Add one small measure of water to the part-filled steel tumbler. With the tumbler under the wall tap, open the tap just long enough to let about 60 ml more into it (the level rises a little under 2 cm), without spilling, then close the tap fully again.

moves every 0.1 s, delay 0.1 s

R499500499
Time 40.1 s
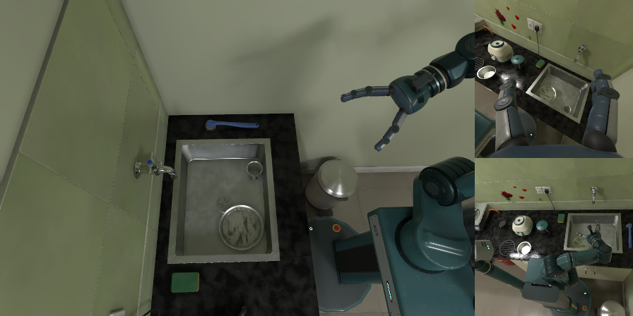C566 R570621328418544462451481585106t500437622i510562623m490562623e636595295

R498501500500500499500
R494506505499501497500
R488514513497503492500
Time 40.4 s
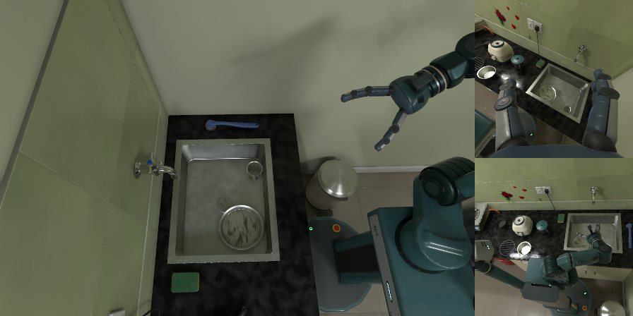C566 R570622328419544462451482585106t500437622i510562623m490562623e635595296

R482522521495506487500
R477531528495508483500e474498525
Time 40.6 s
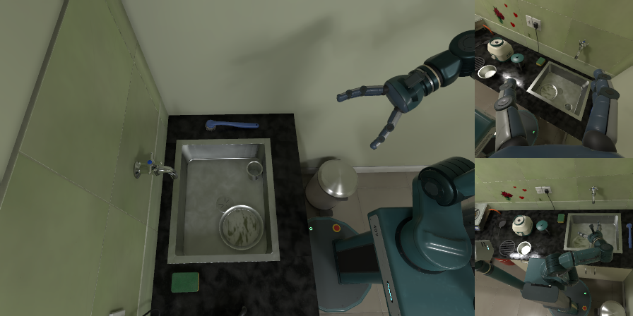C566 R567626332421549463452489587106t500437622i510562623m490562623e632594301

R473540532495509479500e466500529
R469548535496511476500e460502533
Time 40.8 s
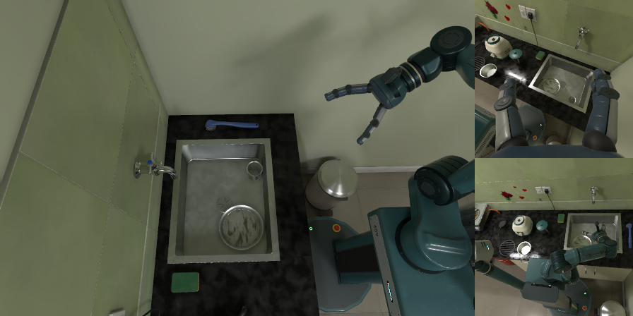C566 R562634339426558465457499590106t500437622i510562623m490562623e624594308

R468555536498512475500e454505534
R467559534500512474500e449509532
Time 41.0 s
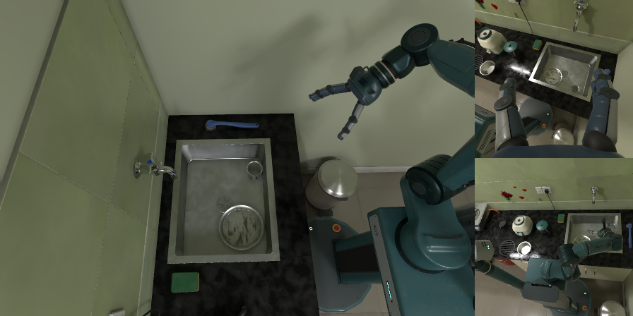C566 R555645347436570469465509593106t500436622i510562623m490562623e614595316

R467561531503512475500e446513528
R467560527506512477500e446516523
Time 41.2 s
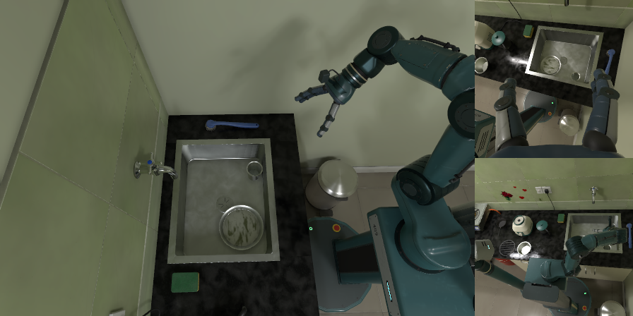C566 R549659355448581473475516596106t500436622i510562623m490562623e602598323

R469558522508511479500e447519517
R471554517509508482500e449521512
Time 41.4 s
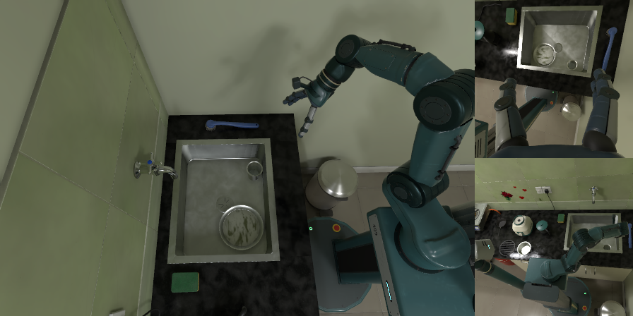C566 R542672361461590480486515598106t500436622i510562623m490562623e591603327

R474548512510506485500e455522507
R478541508510505489500e462520502
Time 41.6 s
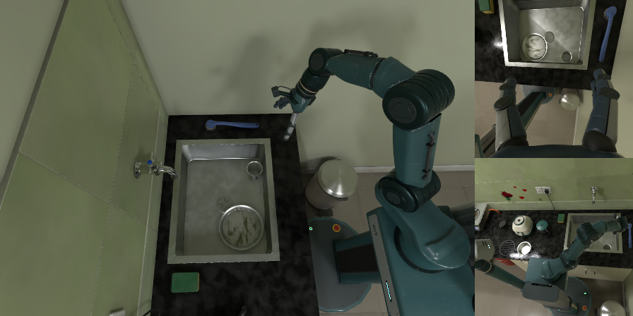C566 R536684364472595487492511599106t500436622i510562623m490562623e581608329

R482533505508504492500e469518500
R487523502506502495500e478513499
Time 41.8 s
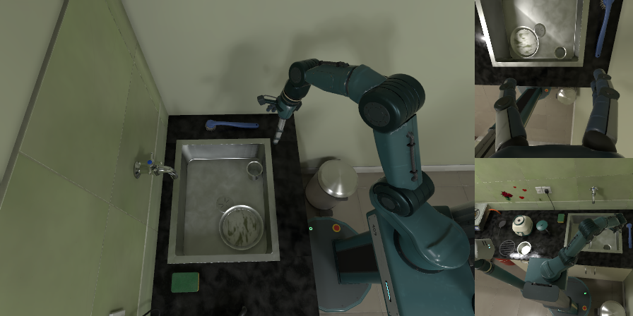C566 R531693366479598494496505600106t500436622i510562623m490562623e574612329

R493514501505501497500
R498506500
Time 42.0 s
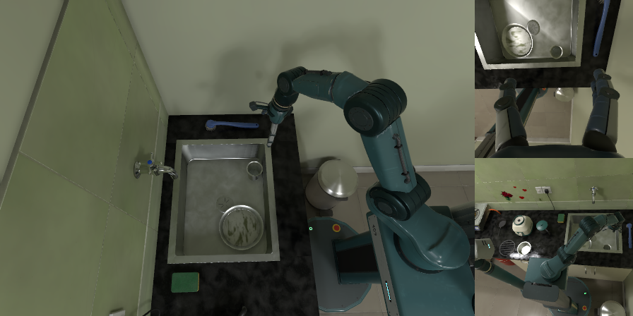C566 R528697367482598498497502600106t500436622i510562623m490562623e571614329

hold
hold
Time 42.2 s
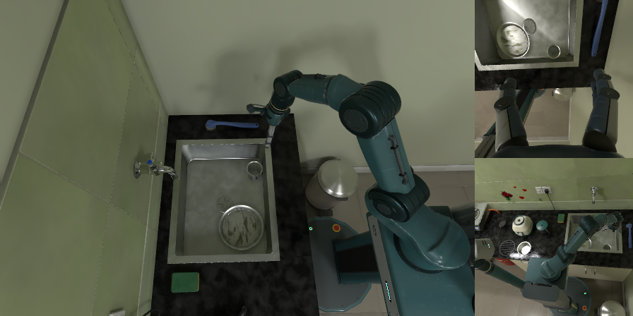C566 R528698367483599499498500600106t500436622i510562623m490562623e570614329

hold
R501499498
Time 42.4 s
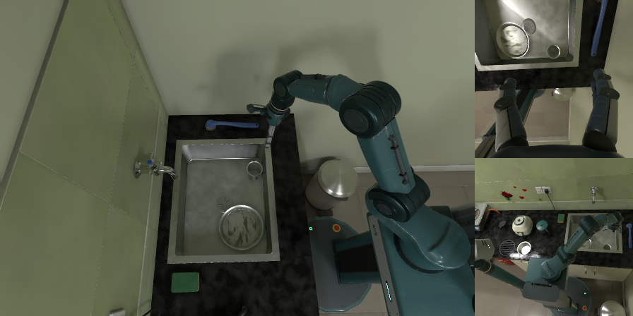C566 R528698367483599500498500600106t500436622i510562623m490562623e570614329

hold
R501502499e500503499
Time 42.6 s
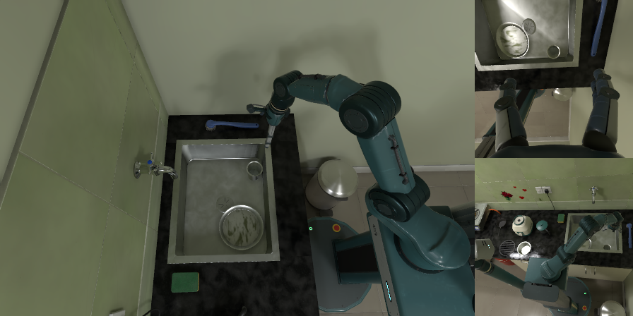C566 R528698367483599500498500600106t500436622i510562623m490562623e570614329

R501506499e500507499
R501510499e500511500
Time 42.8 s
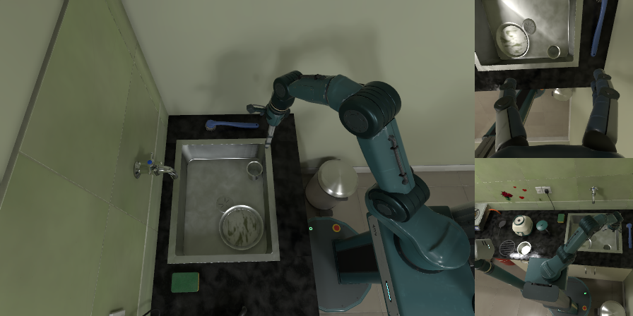C566 R528699367483599500497500600106t500436622i510562623m490562623e570615329

R502514499e501515500
R502518499e501519500
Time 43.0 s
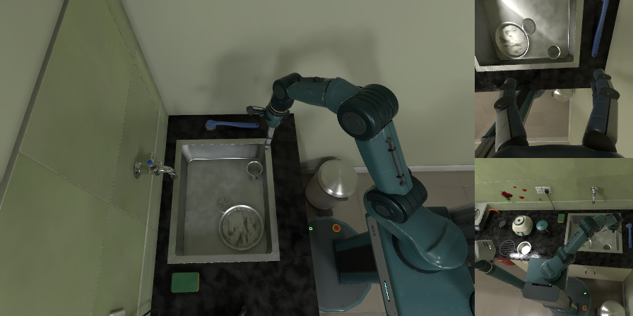C566 R528702367483599500497500600106t500436622i510562623m490562623e570619329

R501521499e500521500
R501525499e498522501
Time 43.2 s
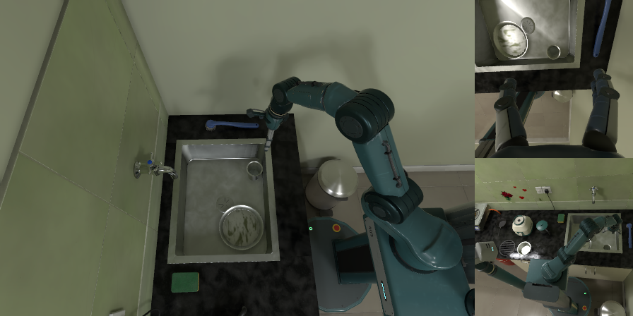C566 R528707367483599500498500600106t500436622i510562623m490562623e570623329

R501522498e499521501
R501520498e500520500
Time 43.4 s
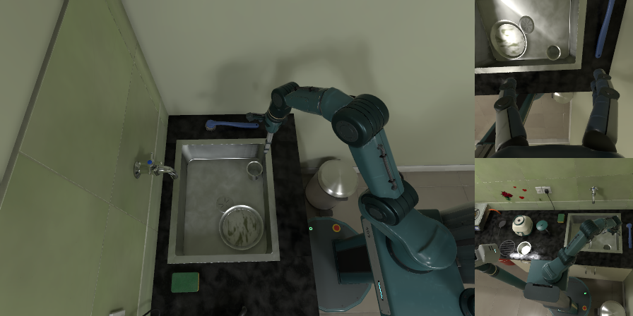C566 R528713367483599499498500600106t500436622i510562623m490562623e570628330

R502518499e500520499
R501519499e500521500
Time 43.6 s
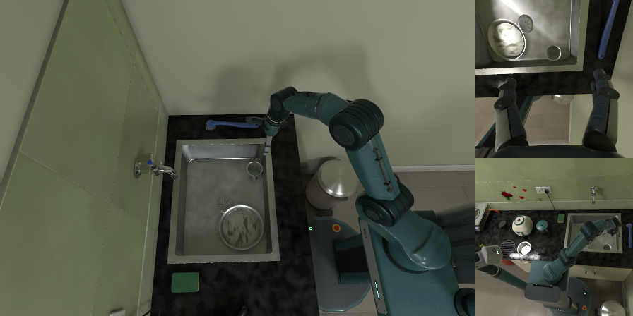C566 R528717367483599499498500600106t500436622i510562623m490562623e570633329

R501520499e500521500
R501519499e500520500
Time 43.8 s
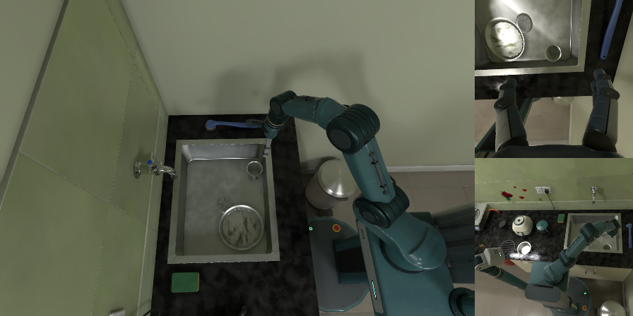C566 R528722367483599499497500600106t500436622i510562623m490562623e570637329

R501517499e501519500
R501519499e500520500
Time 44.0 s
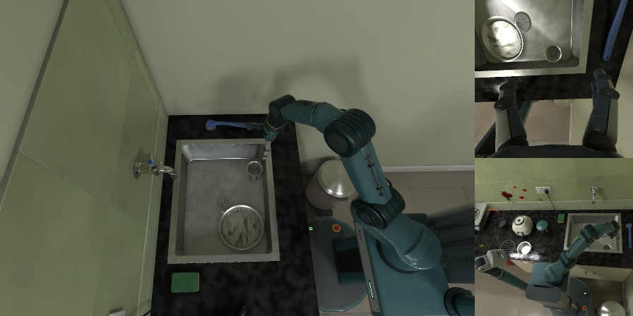C566 R528726367483599499497500600106t500436622i510562623m490562623e570642329

R501519499e500520500
R501518499e500519500
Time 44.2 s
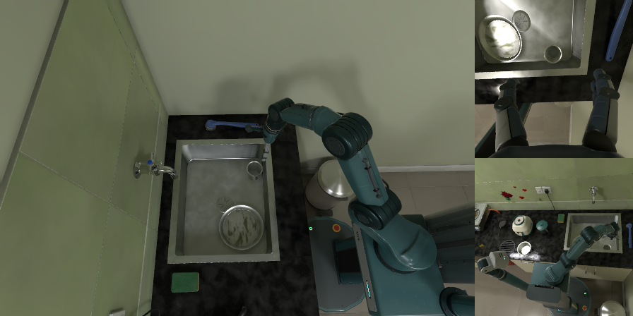C566 R528731367483599499498500600106t500436622i510562623m490562623e570646330

R502517499e500519500
R501519499e500520500
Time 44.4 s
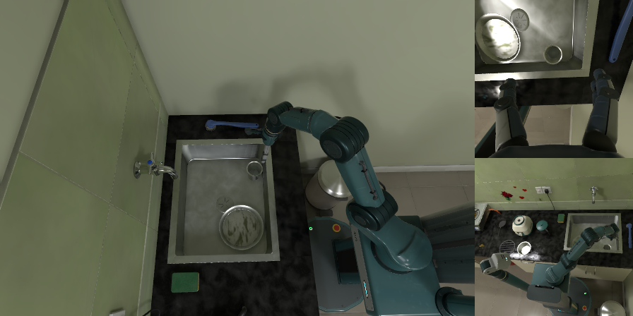C566 R528735367483599500498500600106t500436622i510562623m490562623e570650329

R501519499e500520500
R501518499e500519500
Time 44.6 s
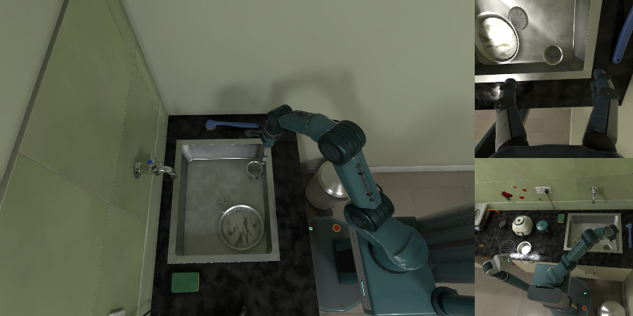C566 R528739367483599499498500600106t500436622i510562623m490562623e570655330

R501517498e500518499
R501518499e500519500
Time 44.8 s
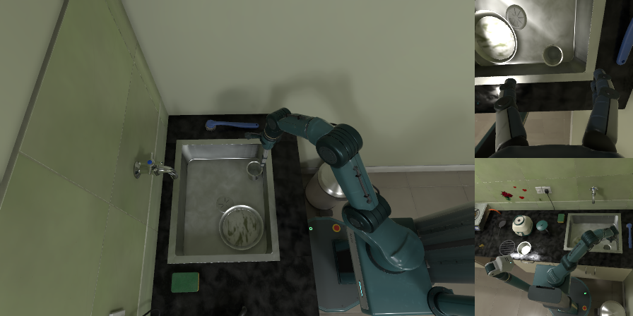C566 R528743367483599499498500600106t500436622i510562623m490562623e570659329

R501518499e500519500
R501518499e500519500
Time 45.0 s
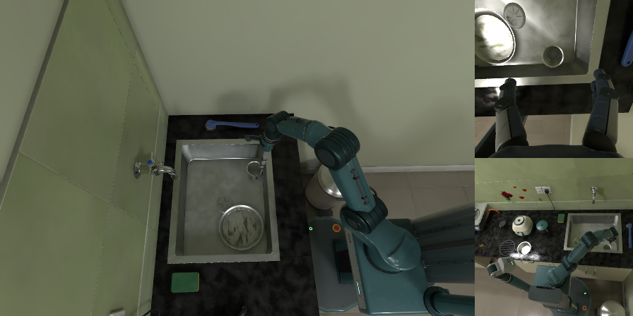C566 R528748367483599500498500600106t500436622i510562623m490562623e570663329

R501518499e501519500
R501519499e500520500
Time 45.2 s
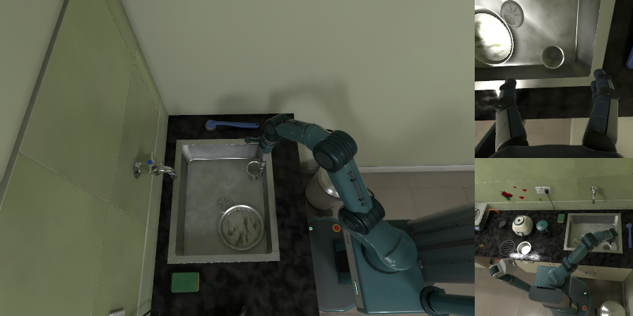C566 R528752367483599500498500600106t500436622i510562623m490562623e570668330

R502519499e500520500
R501519499e500520500
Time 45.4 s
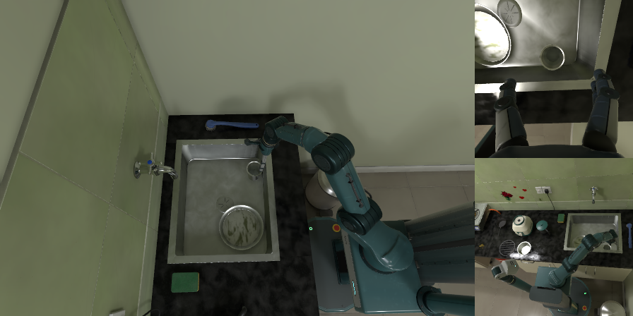C566 R528756367483599499497500600106t500436622i510562623m490562623e570672329

R501518499e500520500
R501518499e500520499
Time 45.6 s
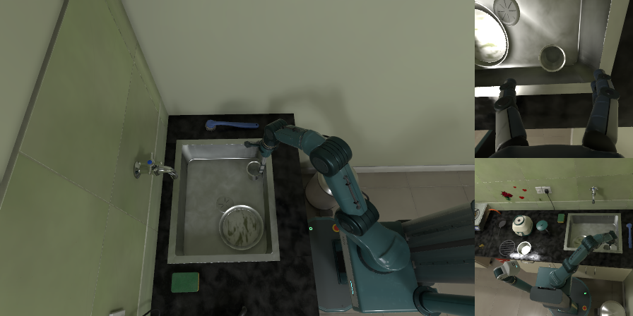C566 R528761367483599499498500600106t500436622i510562623m490562623e570676329

R501517499e501519499
R501513499e502518499
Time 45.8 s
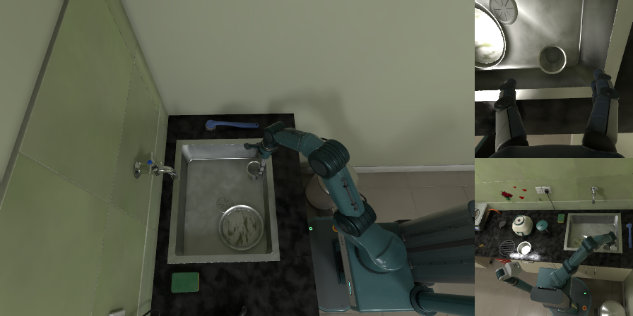C566 R528765367483599499498500600106t500436622i510562623m490562623e570681329

R501509499e501512499
R501504499e500506500
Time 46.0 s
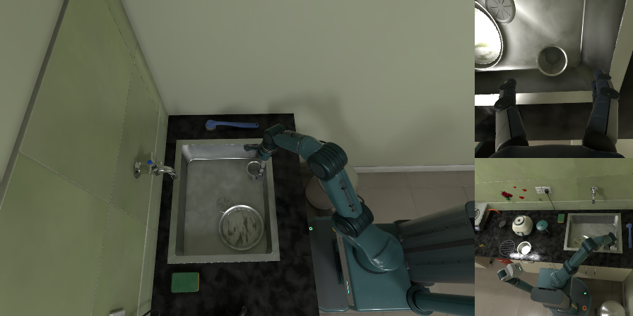C566 R528768367483599500498500600106t500436622i510562623m490562623e570684329

R501501499
hold
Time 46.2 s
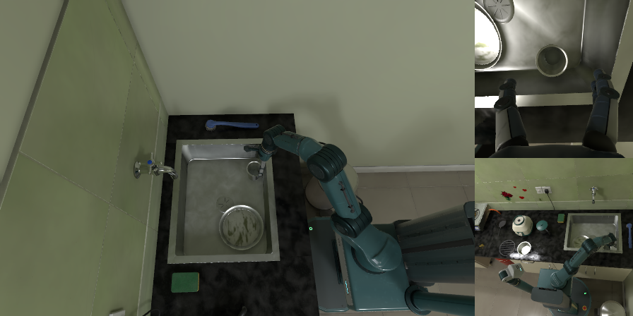C566 R528768367483599500498500600106t500436622i510562623m490562623e570684329

hold
R498517498t500505500i500495500m500495500
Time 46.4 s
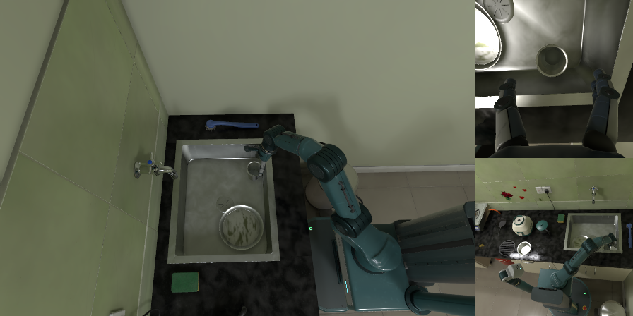C566 R528768367483599500498500600106t500436622i510562623m490562623e570684329

R495534497
R494539498t500505500
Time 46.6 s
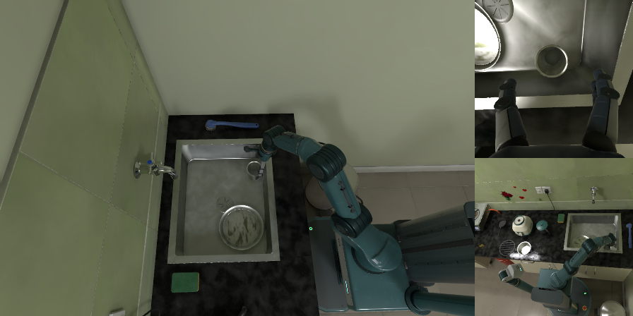C566 R527774367483599499498500600106t500439623i510560624m490560624e568688331

R495537498t500504500i500496500m500496500
R496532498500501501500t500504500i500496500m500496500
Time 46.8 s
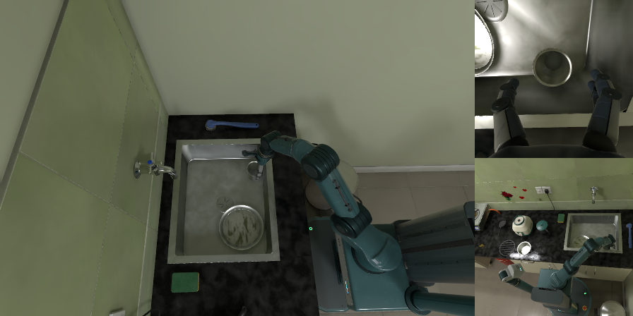C566 R526782367483599499498500600101t500442622i510557623m490557623e565693333

R496525498i500496500m500496500
R497517498t500503500i500496500m500496500
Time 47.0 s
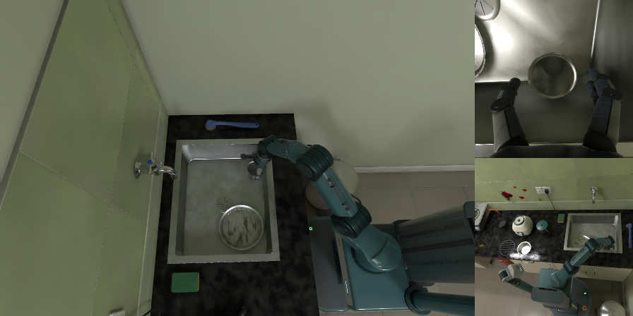C566 R525789366483598499498501600095t500445623i510554624m490554624e563697334

R499512498i500496500m500496500
R500506499t500503500i500496500m500496500
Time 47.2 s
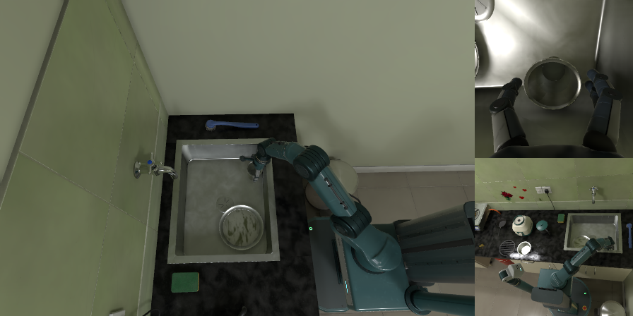C566 R524793366483598499498501600091t500446623i510552624m490552624e562699335

Rt500503500i500496500m500496500
Rt500503500i500496500m500496500
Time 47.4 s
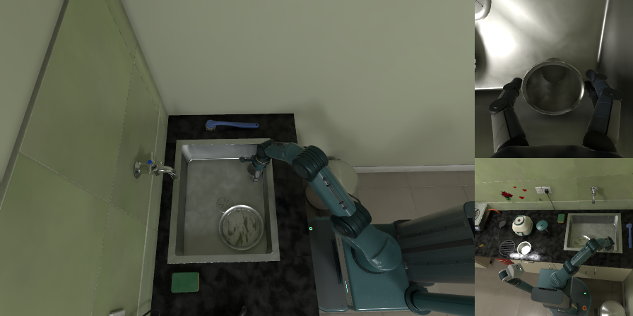C566 R524794366483598499498501600087t500448623i510550624m490550624e562699335

Rt500503500i500496500m500496500
Rt500503500i500496500m500496500
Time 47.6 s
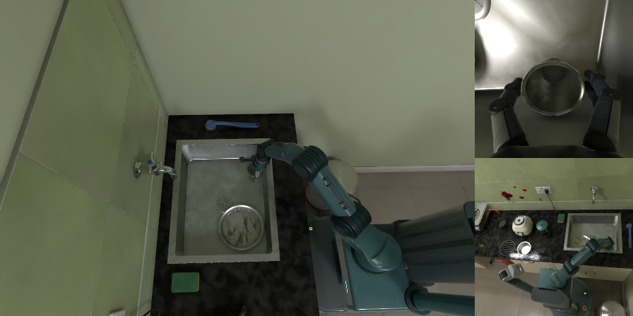C566 R524794366482598499498501600083t500450623i510548624m490548624e562699335

Rt500503500i500496500m500496500
Rt500503500i500496500m500496500
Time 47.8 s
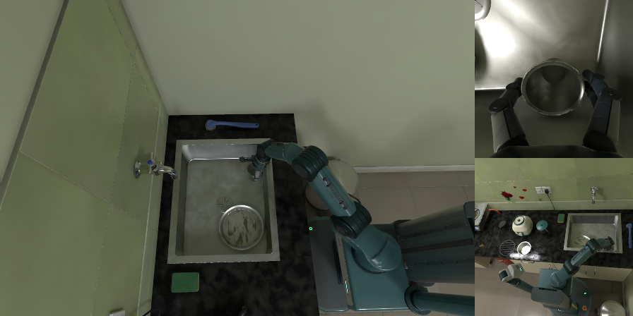C566 R524794366482598499498501600079t500451623i510545623m490545623e562699335

Rt500503500i500496500m500496500
Rt500503500i500496500m500496500
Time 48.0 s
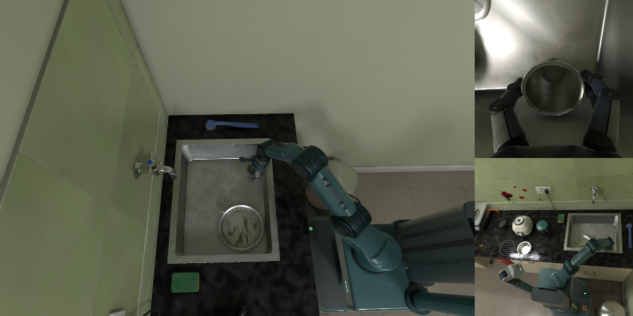C566 R524794366482598499498501600076t500453623i510543623m490543623e562699335

Rt500504500i500496500m500496500
Ri500496500m500496500
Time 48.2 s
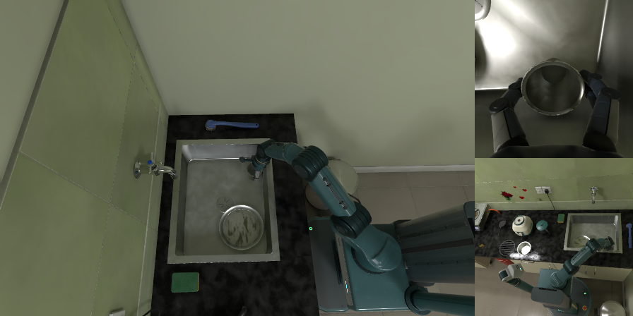C566 R524794366482598499498501600072t500455623i510541623m490541623e562699335

Rt500504500i500496500m500496500
Rt500504500i500495500m500495500
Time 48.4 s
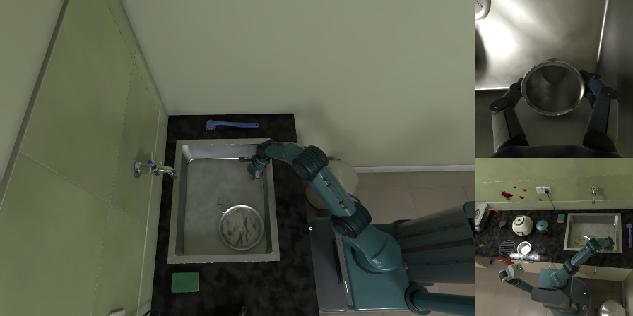C566 R524794366482598499498501600067t500457623i510539623m490539623e562699335

Ri500495500m500495500
Rt500501500i500495500m500495500
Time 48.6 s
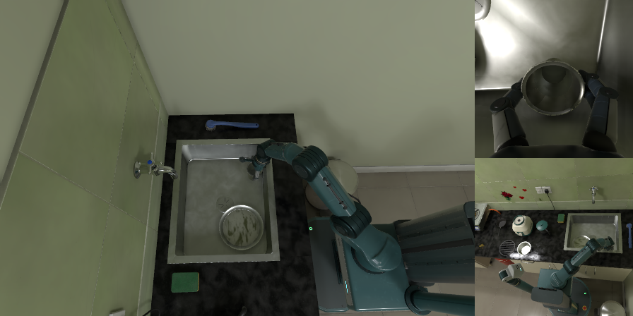C566 R524794366482598499498501600063t500459623i510536623m490536623e562699335

Rt500498500i500495500m500500499
R501499499t500500499i500500499
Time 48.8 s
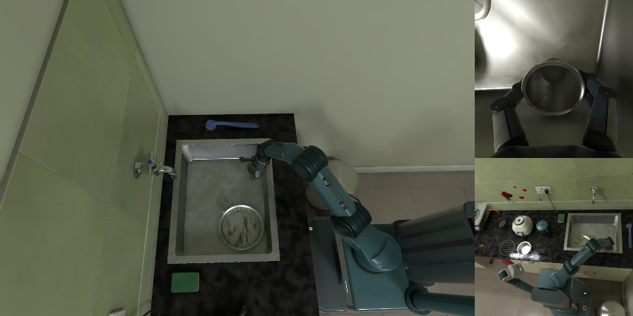C566 R524794366482598499498500600062t500459623i510534623m490536623e562699335

Rt500507500i500497500m500496500
R501498499t500514499i500493499m500491499
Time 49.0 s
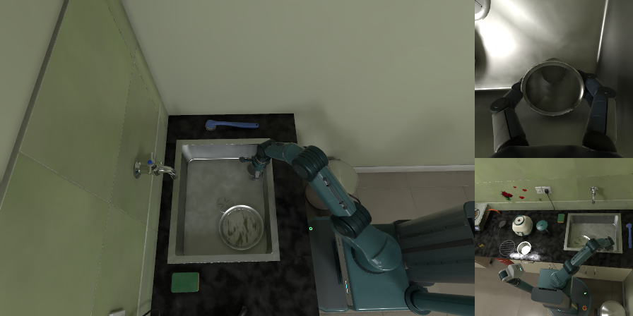C566 R524794366482598499498500600063t500458622i510534623m490536623e562699335

Rt500516499i500489499m500488499
Rt500512499i500488499m500488499
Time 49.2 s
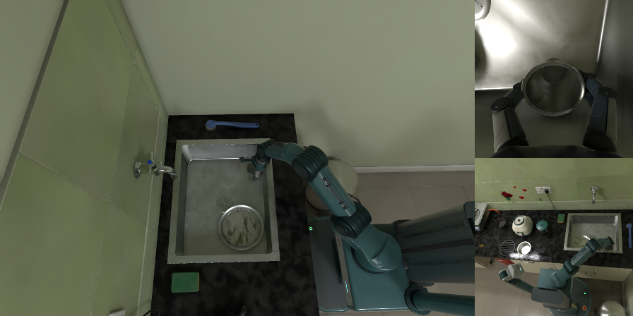C566 R524794366482598499498500600058t500462622i510534623m490535623e562699335

R501499499t500513498i500486498m500485498
R500496499
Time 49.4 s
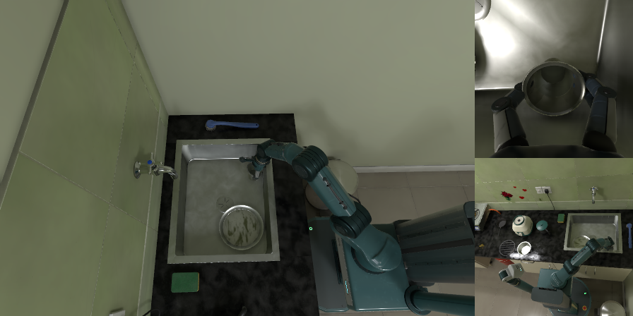C566 R524794366482598499498500600057t500463622i510533623m490535623e562699335

R498490498
R493486496501502500500t500514499
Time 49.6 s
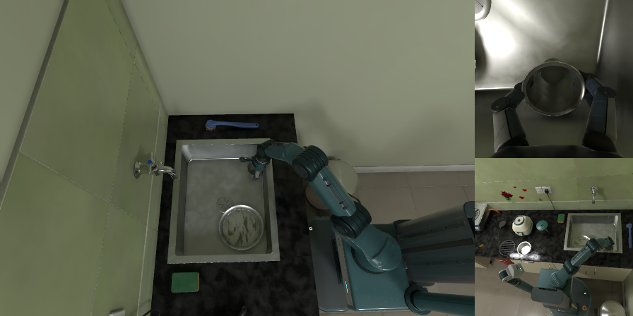C566 R523793366482598499498500600057t500463622i510533623m490535623e562698334

R485487492500505500500
R476490488500509500500
